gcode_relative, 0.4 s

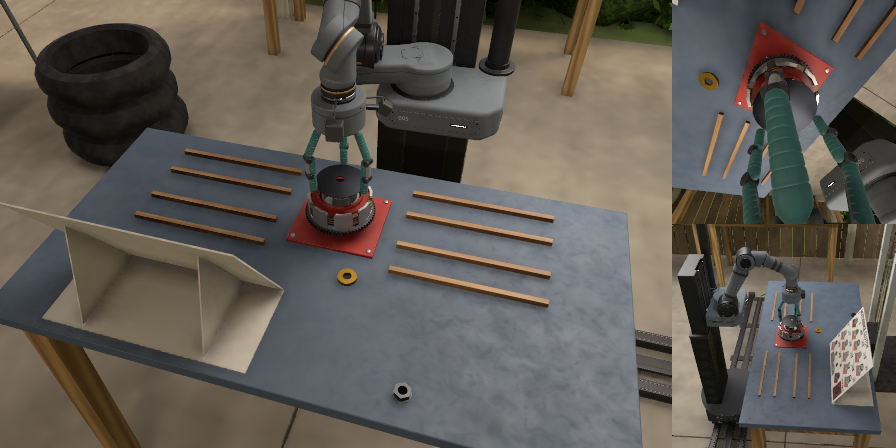R 438 -103 124, -1 0 -100, -37 -93 0, 102. Base. Camera 1309 148 893, -68 -21 -70, -27 96 -2

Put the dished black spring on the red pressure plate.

G91 G1 X-1.1 Y-1.4 Z-1.8 A0.1 B-0.5 C0.0 S91.1
